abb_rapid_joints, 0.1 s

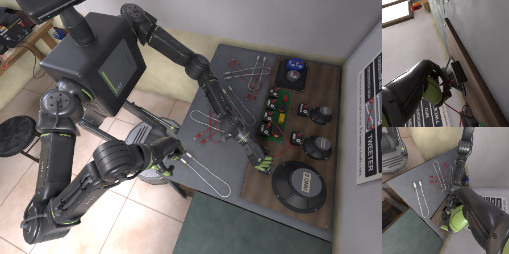R joints 66 64 -37 118 100 -87 -57, 422 -247 265, 47 -11 -87, -13 97 -19, 10, tips 17 29 106, 18 65 107, 6 44 74, -10 40 66, -21 39 60. L joints 59 0 -71 51 -7 -24 -7, 720 -62 65, 89 21 -40, -25 97 -5, 0, tips 19 -35 106, 19 -55 108, 6 -45 64, -10 -43 56, -22 -41 52. Torso joints 356. Base. Camera 567 -364 807, -24 40 -88, 93 36 -9
T_ROB_R: MoveAbsJ [65.7,64.2,-36.9,118.1,100.0,-86.9,-57.1], vmax, fine, tool0;
T_ROB_R: g_MoveTo 10.4;
T_ROB_R: Set_thumb [17.0,29.1,106.1];
T_ROB_R: Set_index [17.6,65.4,107.5];
T_ROB_R: Set_middle [6.5,43.6,73.8];
T_ROB_R: Set_ring [-9.9,39.7,65.7];
T_ROB_R: Set_little [-21.5,38.7,59.5];
T_ROB_L: MoveAbsJ [59.0,0.5,-70.7,51.1,-6.7,-23.7,-7.1], vmax, fine, tool0;
T_ROB_L: g_MoveTo 0.1;
T_ROB_L: Set_thumb [18.6,-35.0,105.5];
T_ROB_L: Set_index [19.0,-55.4,107.9];
T_ROB_L: Set_middle [6.5,-44.8,63.6];
T_ROB_L: Set_ring [-9.8,-42.8,56.4];
T_ROB_L: Set_little [-21.7,-41.4,51.6];
Set_torso [355.7];
Set_base [0.0,0.0,0.0];

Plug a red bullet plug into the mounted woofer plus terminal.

T_ROB_R: MoveAbsJ [65.7,64.2,-36.9,118.1,100.0,-87.0,-57.1], vmax, fine, tool0;
T_ROB_R: g_MoveTo 10.5;
T_ROB_R: Set_thumb [16.9,29.1,106.2];
T_ROB_R: Set_index [17.8,66.0,107.5];
T_ROB_R: Set_middle [5.7,43.8,73.9];
T_ROB_R: Set_little [-21.3,38.8,59.6];
T_ROB_L: MoveAbsJ [59.0,0.3,-70.7,50.7,-6.8,-23.5,-7.1], vmax, fine, tool0;
T_ROB_L: g_MoveTo 0.0;
T_ROB_L: Set_thumb [20.6,-43.0,101.5];
T_ROB_L: Set_index [20.1,-47.4,103.9];
T_ROB_L: Set_middle [6.5,-44.8,63.4];
T_ROB_L: Set_ring [-9.8,-43.1,56.0];
T_ROB_L: Set_little [-21.7,-41.4,50.7];
